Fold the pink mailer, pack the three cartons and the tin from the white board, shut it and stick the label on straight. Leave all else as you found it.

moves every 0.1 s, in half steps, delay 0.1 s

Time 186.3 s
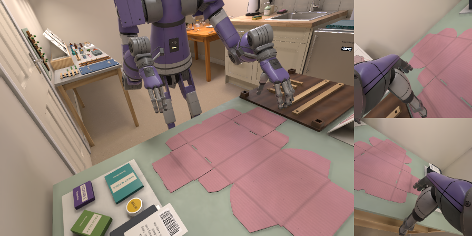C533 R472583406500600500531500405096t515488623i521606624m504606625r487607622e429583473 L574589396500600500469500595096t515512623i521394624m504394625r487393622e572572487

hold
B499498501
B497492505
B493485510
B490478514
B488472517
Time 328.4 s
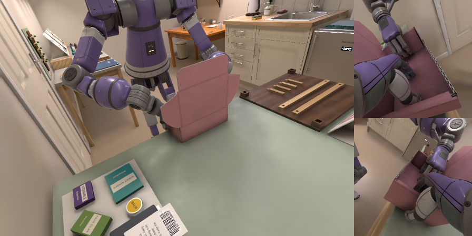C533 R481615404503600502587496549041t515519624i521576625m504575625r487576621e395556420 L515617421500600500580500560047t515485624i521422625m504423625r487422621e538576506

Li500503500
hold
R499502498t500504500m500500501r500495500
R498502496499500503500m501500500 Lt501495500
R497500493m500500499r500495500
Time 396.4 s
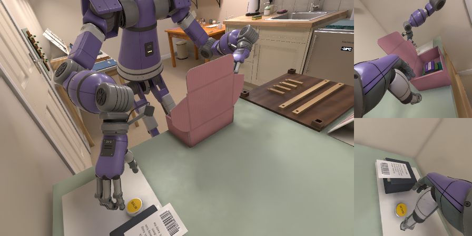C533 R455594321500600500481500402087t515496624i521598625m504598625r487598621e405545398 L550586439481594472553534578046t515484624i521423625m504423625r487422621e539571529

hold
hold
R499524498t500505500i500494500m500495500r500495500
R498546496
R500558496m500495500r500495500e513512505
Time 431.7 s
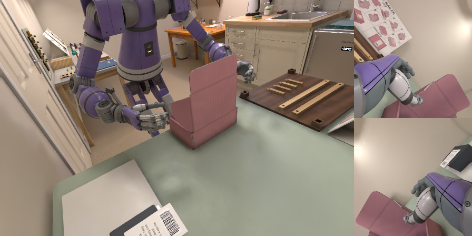C533 R478575375598500520520500402057t515511624i521583625m504583625r487583622e379570446 L553575426447500415415499553057t515489625i521417625m504417626r488417622e539567551

hold
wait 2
R506502493500502500500t500506500i500495500m500495500r500495500 L503502492t500495500i500505500m500505500r500505500
R512504486500504500500 L507504486500498500500
R515506483500504500500i500495500m500495500r500495500 L509506481i500505500m500505500r500505500
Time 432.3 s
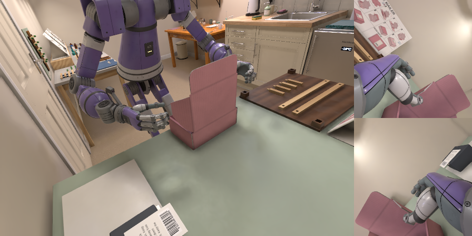C533 R479575375598500520520500402055t515512624i521582625m504582625r487582622e379570445 L553575426447500415415500553056t515489625i521418625m504418626r488417622e539567550

R515506483500504500500t500504500i500495500m500495500r500495500 L508506482500496500500t500496500i500505500m500505500r500505500
R520504485t500504500i500495500m500495500 L507504475t500496500i500505500m500505500r500505500
R529504486498502501500t500499500i500499500m500499500r500497500 L504504468t500496500
R538502488498502501500t500506499i500496499m500498499 L497502460t500497499
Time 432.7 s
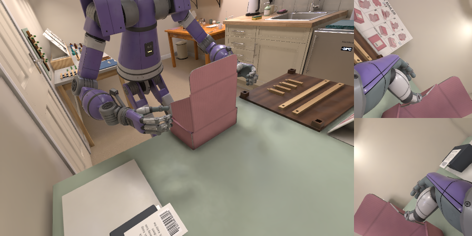C533 R482576371598500517517500402042t515518624i521575626m504575625r487576622e383572443 L555576422449499414414500551043t515483625i521425625m504425626r488424622e539569546

R546502496t501513498i500493499m500496499 L487502458502498499500t500491498i500505499m500503499
R540500514t500512498m500496499r500494500 L472500468t499499500i500501500m500500499
R529500529t500504500i500498500m500498500r500499500 L462500481i500499500m500499500
R525500535t498491502i500505501m500502501r500501500 L458500487t499504501
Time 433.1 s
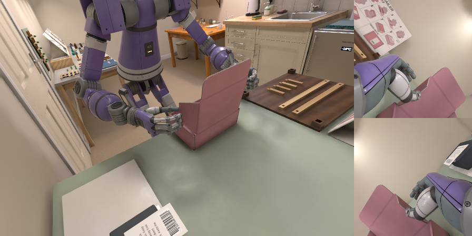C533 R491576371599500517517500401027t516528623i521569625m504571625r487573622e388573440 L552576414449500414414500551033t516476624i521429625m504428625r488426622e539571539

R530500531t499489502 L461500484
R536500524t499493501 L466500475
R537500517t500498500 L471500471
R526500511i501500500 L481500480
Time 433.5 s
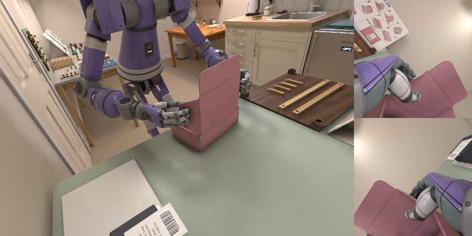C533 R497577377599500516516500401039t515520624i521574626m504573625r487574622e388574440 L544577410449500414414500551039t515480625i521426625m504426625r488426622e534574536

hold
hold
hold
R505500502t500503500r500497500 L498498496t500496500i500502500m500503500r500503500
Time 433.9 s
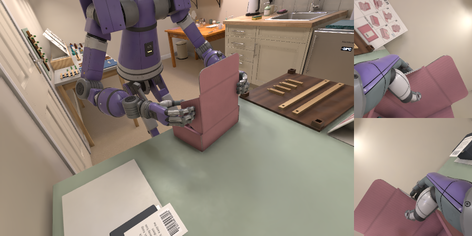C533 R500576378599500516516500401039t515520624i521574626m504574626r487574622e390574439 L542577407449500414414500551039t515480625i521426625m504426625r488426622e533575534

R510500502t500505500r500494500 L494498492t500494500i500504500m500505500r500505500
R512498504 L491498489i500504500m500505500r500505500
R515498505t500504500r500494500 L491500489t500495500i500504500m500505500r500499500
R515498505t500504500r500500499 L492500490t500495500i500504500m500505500
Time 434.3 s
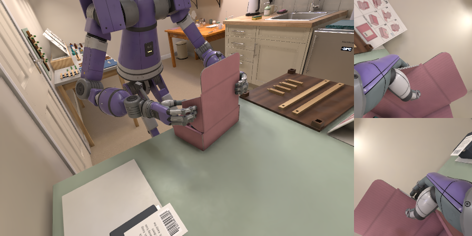C533 R502576379599500517517500401034t515524624i522574626m504574626r487569622e390574438 L541576406449500414414500551029t515475625i521430625m504431625r488430622e533575533

R513498505r500501500 L492500490t500501500i500504500m500501500
R513498505t500503500 L489498489t500496499i500502500m500502499r500501500
R515498505t500503500 L488498488t501485496i499508498m500506498r500503499
R516498507t500503500 L488498488t503474490i499515495m500510496r500504499
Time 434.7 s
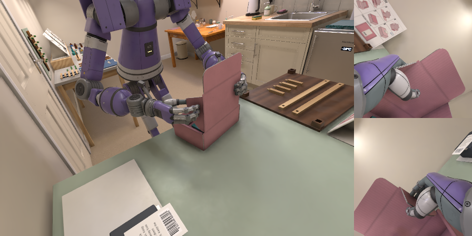C533 R504576379599501516516500401031t515528624i522574626m504575625r487570622e391573436 L540576404450501413413500550026t515471624i521430626m504431626r488428622e532576531

R516498508t500504499i499496499m500498500r500498499 L486498488t503476490i499519494m500512495r500504499
R515498509t500505498i499495499m500496499 L485498489t501487494i500520493m501514495
R515498509m500496500r500498500 Lt499498500i500520493m501514495
Rr501499500 Lt498503503r500502500
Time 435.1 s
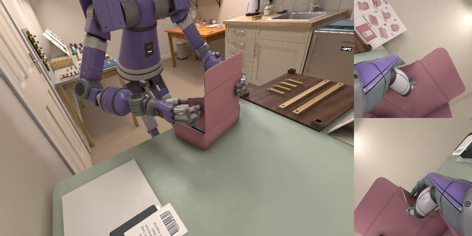C533 R505576379599501514514499401030t515530624i521574625m504576625r487570621e391573435 L540576403451501413413500549000t517447615i521433625m504433625r488431621e531576530

L482498492m500513495r500502500
L482498492496508502500r500503500
hold
hold
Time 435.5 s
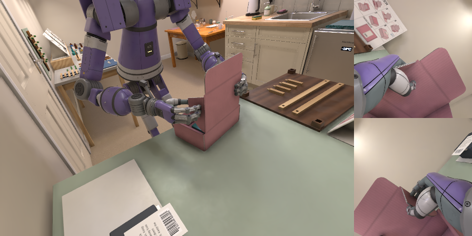C533 R505576379599501514514499401030t515530623i521574625m504576625r488570622e391573435 L540576403452501412412500548001t515450618i522434624m504434625r487432621e530577530

Li499519493r500503499
hold
Lt500501501m501513495r501504499
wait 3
R507500512t500501500i500496500m500498500r500501500
R501500513t500493501i500501500m500501500r500506500
R496500512t500484501i500507500m500506500r500510500 Lt501501500i498519493
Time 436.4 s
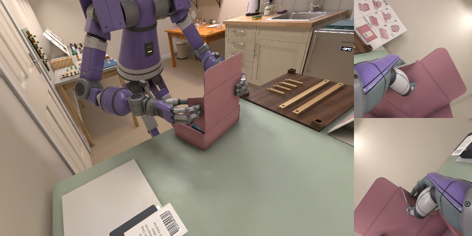C533 R504576379599501514514499401030t515530623i521574625m504576625r488571622e391573435 L540576403452501412412501548002t515452619i522434624m505435625r488433621e530577530

R496500510t500482501i500508500m500507501r500512500
R494500507t500486500i500508500m501506501r500508500
R491498504t500493500i500505500m501505501 Lr500504498
R483498496502492499500t500498500i500501500
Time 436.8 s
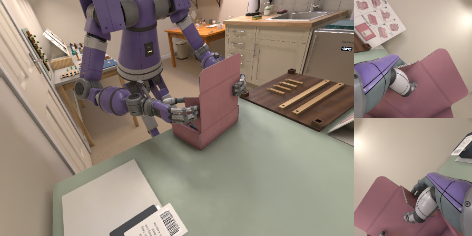C533 R502576381599501516516499401057t515512624i521583625m504583625r488583622e389573437 L538576402451500413413501549000t516453619i520439623m505439624r488436621e530577529

R473500481500488500500m500500501e497498503 Lt501493498i500513495m500508496r500501500
R467502473500484500500m500499500e498496496
R465502467500480500500i500499500e499494487
R463502463500478500500e501492476
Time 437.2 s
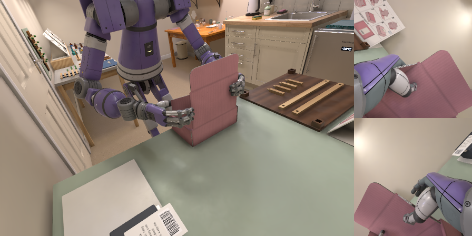C533 R497576377597500525525500403058t515511624i521583625m504584626r488583622e389573438 L538576402449500414414501551000t515455620i520442623m505442623r488437620e531576529

R464500459500476500500e505488465
R463500453500472500500e514482451
R464500450500470500500e521476441
R475498467500478500500
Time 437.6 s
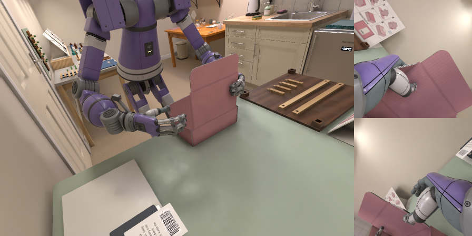C533 R489576369590500543543500410058t515510624i521583625m504584625r488584622e390570431 L538576402449500414414501551000t515455620i520442623m505442623r488437620e531576529

R491500489
hold
hold
R500500500t500501500
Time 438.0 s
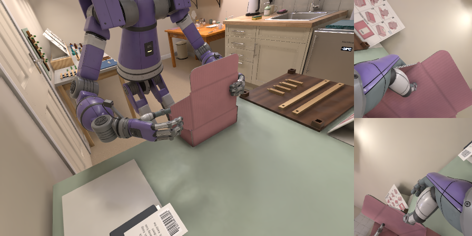C533 R487576366587500549549500413058t515510624i521583625m504584625r488584622e392568425 L538576402449500414414501551000t515455620i520442623m505442623r488437620e531576529

hold
R493500499500506500500t500501500i500495500m500495500r500495500
R482500494500514500500t500501500 Lt500493498i500514495m500507497r500501500
R481502491500516500500t500500501i500495500m500495500r500495500
R488502488500510500500t500503500i500499500m499500500r500497500
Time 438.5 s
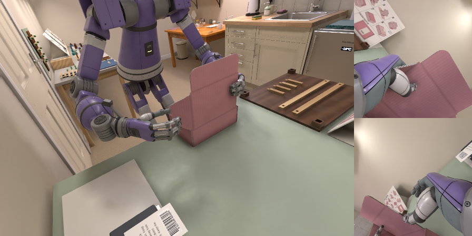C533 R485576366590500544544500410054t515511624i521579625m505580625r488580622e390568427 L538576402449500414414500551000t515455620i520442623m505442623r488438620e531576529

R502502484500500500500t501514498i500494499m500498499
R514500481499490498500t500504499i500498500m500498500
R515500485500488500500t500501500m500499500
R510500492500492500500t500509499i500495500m500496500
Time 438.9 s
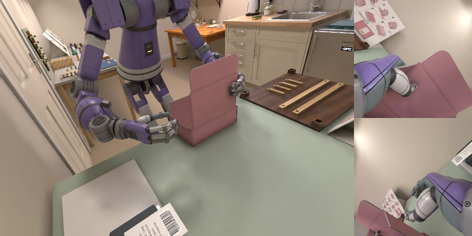C533 R485576362590500543543500410042t516519624i521574625m504578625r488577622e392568426 L538576402449500414414500551000t515456621i520443624m505443623r488438620e531576529

Rt500500501i500501500m500499500
hold
hold
R513500516t500498500
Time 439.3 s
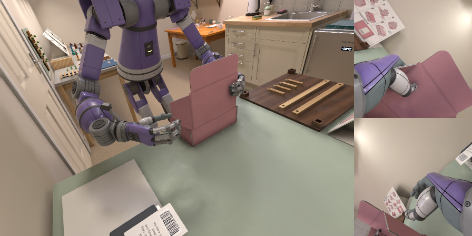C533 R486576362588500547547499412041t515520624i521575625m504576625r488577622e395568423 L538576402449500414414500551000t515456621i520443624m505443623r488438620e531576529

R528500532
R535500542 Li500514493r500501500
R529498540
R520500537
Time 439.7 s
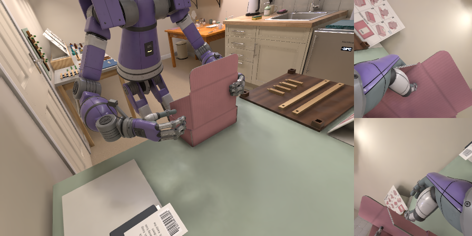C533 R491576367589500546546500411043t515518625i521576625m504576625r488577622e394569426 L538576402449500414414500551000t515456621i520443624m505443623r488439620e531576529

R510500535e485502515
R509500533
R511500532
R517500530
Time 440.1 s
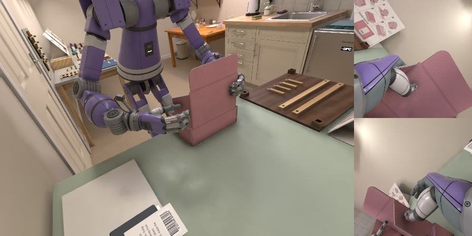C533 R494576374589500546546500411043t515518624i521576625m504576625r488577622e392570429 L538576402449500414414500551000t515456621i520443623m505443623r488439620e531576529

R521500526t499498500
R515500515
Rt499497500
R501500502
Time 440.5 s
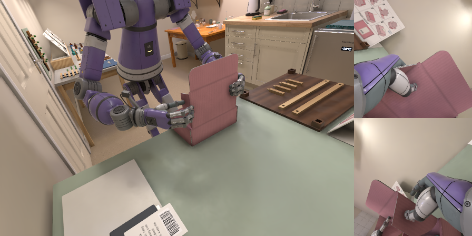C533 R497576379588500547547500412042t515518624i521576625m504576625r488577622e392571431 L538576402449500414414500551000t515456621i520443623m505443623r488439620e531576529

hold
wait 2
R505500502500486500500
R510500504500468500500t500499500
R514498503500460500500
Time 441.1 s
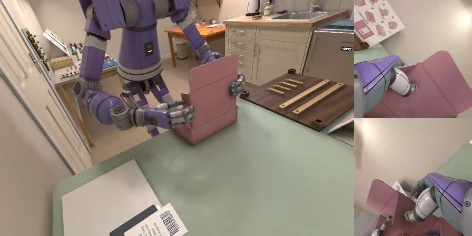C533 R497576380587500550550500413044t515517624i521576625m504576625r488577622e393571430 L538576402449500414414500551000t515456621i520443623m505443623r488439620e531576529

R513500505500462500500
R516500508500468500500
R522500511498476501500
R528500510499488503500t501500500
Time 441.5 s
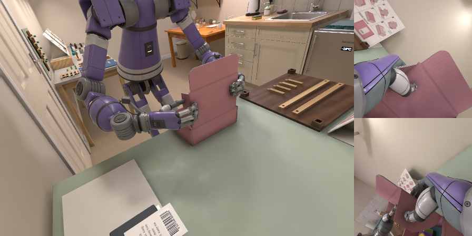C533 R500576382570499571571499430044t514517624i521576625m504576625r488577622e401568421 L538576402449500414414500551000t515456621i520443623m505443623r488439620e531576529

R530500509
R520500507
R510500502t501501501
hold
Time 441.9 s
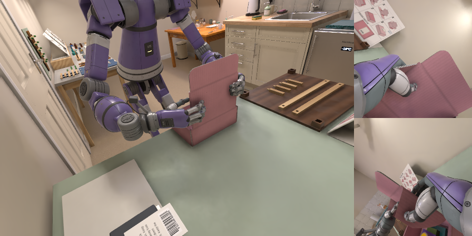C533 R505576384566500575575500434045t515516624i521576625m504576625r488577622e406568418 L538576402449500414414500551000t515456621i520443623m505443623r488439620e531576529

hold
hold
Rt500502500
Ri500498500m500498500r500497500
Ri500495500m500496500r500495500
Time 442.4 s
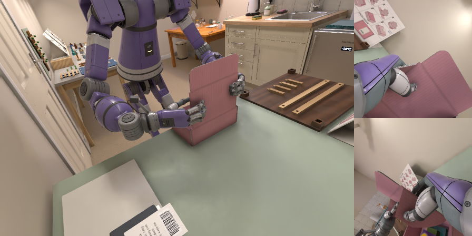C533 R505576384566500575575500434045t515516625i521576625m504576625r488577622e406568418 L538576402449500414414500551000t515456621i520443623m505443623r488439620e531576529

R502498499m500496500r500495500
R504498498t500501499i500496500m500496500r500495500
R504496498i500496500m500496500r500495500
R504496500i500496500m500496500r500495500
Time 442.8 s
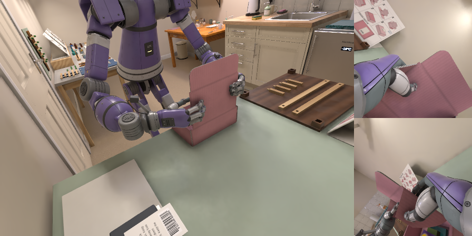C533 R505576383566500575575500434040t514516625i521571625m504571625r488571622e406568418 L538576402449500414414500551000t515456621i520443623m505443623r488439620e531576529

Ri500496500m500496500r500495500
R504498498i500496500m500496500r500495500
R504498498i500496500m500496500r500495500
R502496499i500501500m500496500r500495500
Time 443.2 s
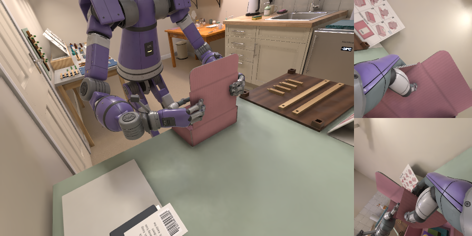C533 R506575383566500575575500434036t514515624i521566625m504566625r488564622e407568418 L538576402449500414414500551000t515456621i520443623m505443623r488439620e531576529

Rm500496500r500495500
R502498499t501504500i500499500m500501500r500499500
Rt502516498i500492498m500498499r500498499
R503498501t503528495i499485496m500495498r500496499
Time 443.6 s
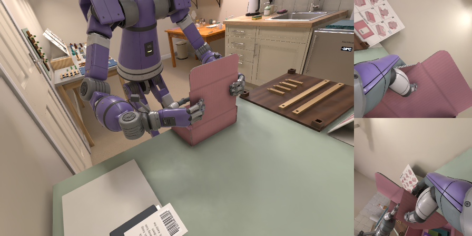C533 R506575383566500575575500434035t514515624i521566625m504564625r488562622e407568418 L538576402449500414414500551000t515456621i520443623m505443623r488439620e531576529

Rt503527494i499487496m500494498r500495498
Rt502520495i499485496m500491497r501494498
Rt501514496i500485496m500491498r501495498 Lt500491496
Ri500485495m500491497r500499500
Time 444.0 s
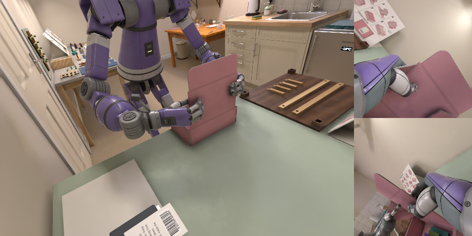C533 R506575383567500575575500433005t516537621i520556624m504557623r488556620e407568418 L537576402448500414414500552000t515457621i520444623m505443623r488439620e531576529

Rt500513495i500484494m500491497
Rt501517494i499483493m501491497r500500501
Rt501519493i498483493m501491497r500499500
Rt500521492i496483493m501491497
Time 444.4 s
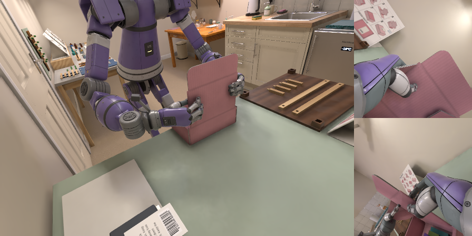C533 R506575383567500575575500433003t516534622i524553624m504553623r488555621e407568418 L537576402448500414414500552000t515457621i520444623m505444623r488439620e531576529

Rt500523491m500491497r500498500
Rr500499500
hold
Rt500526489r500499500
hold
Lt500492497i500509496m500503498
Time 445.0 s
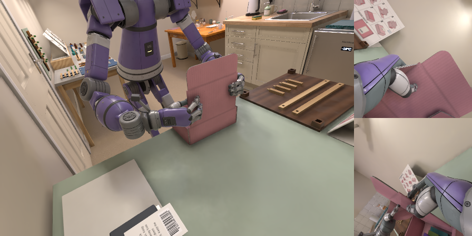C533 R506575383567500574574500433003t516533623i527550624m504551624r488553620e407568418 L537576402448499415415500552000t515458621i520444623m505444623r488439620e531576529

L506500504t500497499i500503499m500501499
Ri493485492r500499500 L508500508502500499500t500501500i500499500m500499500r500499500
L509500511t500501500m500499500r500498500
R500498500 L509500511500502500500t500501500i500498500m500498500r500497500
Rt503525490i500485493m501492495r500499500 L509500511t500501499i500497500m500497500r500497500
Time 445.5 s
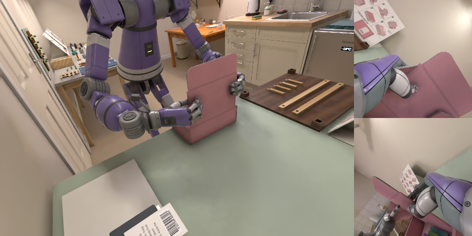C533 R506575383567500575575500433003t514533623i520551624m504551624r488552620e407568418 L538576403448500415415500552003t515461622i520443623m505443623r488438620e532575530

L506500510500502500500t500507501i500493501m500493501r500494501
L507502512500504500500t500517502i500485502m500487502r500488501
Ri503486494r500498499 L506500510t500522503i500480502m500482502r500487501
L506500510500502500500t500521502i501482501m499484501r500487501
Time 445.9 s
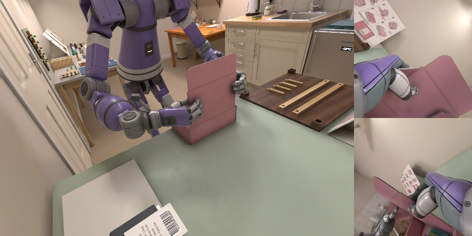C533 R506575383567500575575500433003t513533623i517550624m504551624r488551620e407568418 L540576406446500416416501554018t515467622i520435624m505435624r488431621e534574532

L506500510500502500500m499488501r499490500
L507500512500504500500t500507500i501496500r499494500
L506500510m500497500
L506500510500504500500
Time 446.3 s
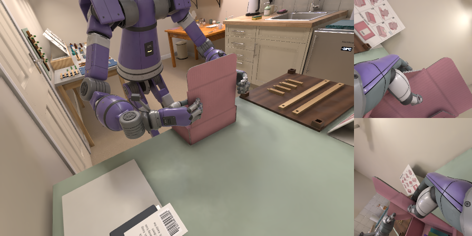C533 R506575383567500575575500433003t513533623i517550624m504551624r488550620e407568418 L541576408444500417417501556055t515488624i521417625m504418626r488417621e536572534

L506502510
L506500510500504500500
L506502510
L507500512502502499500
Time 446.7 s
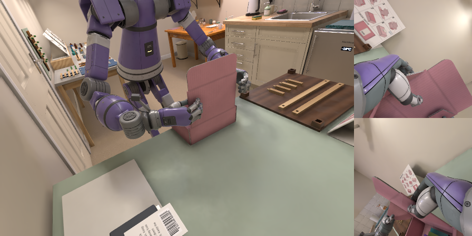C533 R506575383567500575575500433003t513533623i517550624m504551624r488550620e407568418 L542576410442499418418500558057t515489624i521417625m504417625r487417621e538571536

L506502515500502500500
L510500528500502500500
L511500543
L514498550500502500500e499490546
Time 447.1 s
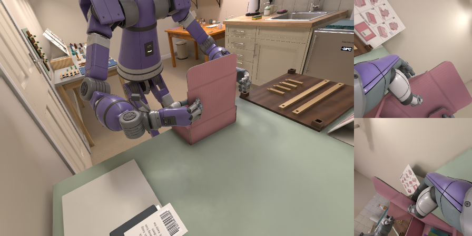C533 R506575383567500575575500433003t513533623i517550624m504551624r488550620e407568418 L544576414441500419419500559057t515489624i521417625m504417625r487417621e540569540

L515500548500504500500
L523500536500514500500
L533498521498526501500
Rt503525490i502485493m500493497 L542500513500534500500
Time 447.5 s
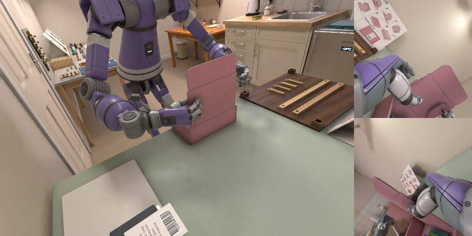C533 R506575383567500575575500433003t513533623i517550624m504551624r488550620e407568418 L547576424438500422422500562057t515489624i521417625m504417625r487417621e542565548

L543502510500534500500
L529500507500524500500
Ri497489495
hold
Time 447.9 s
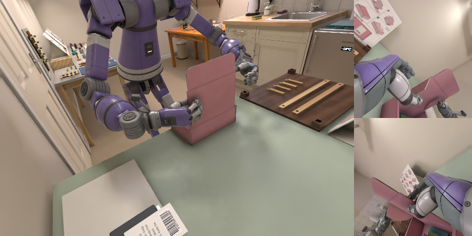C533 R506575383567500574574500433002t514532623i523549624m503551624r488550620e407568418 L555576427422499437437500578057t515489624i521417625m504417625r487417621e552557542

hold
Ri500486493m502493496 L501502491502510499500t500496500i500503500m500503500r500503500
L501502480502522499500t500494500i500505500m500505500r500505500
L499500477500530500500i500505500m500505500r500505500
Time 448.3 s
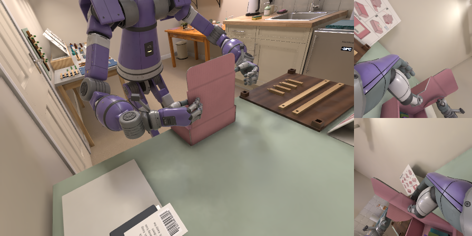C533 R506575383567500574575500433003t513533623i519550624m503551624r488551620e407568418 L554576427420500439439500580056t515488624i521418625m504417625r487417621e553557541

L496502476500530500500t500499500i500501500m500501500r500504500
L497502471500526500500t500494500i500504500m500502500
L497500462500522500500t500499500i500502500m500502500
L494502453499518498500t500496500i500503500
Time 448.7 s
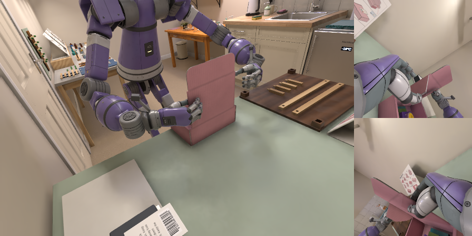C533 R506575383567500575575500433002t513533623i518550624m505551624r488551620e407568418 L554576422410499457457500590047t515483624i521422625m504421625r487423621e556555527

L489500446499514498500t500502500i499500500
L478500463502508499500i500499500
L469500489i500499500
L465500499500500500500
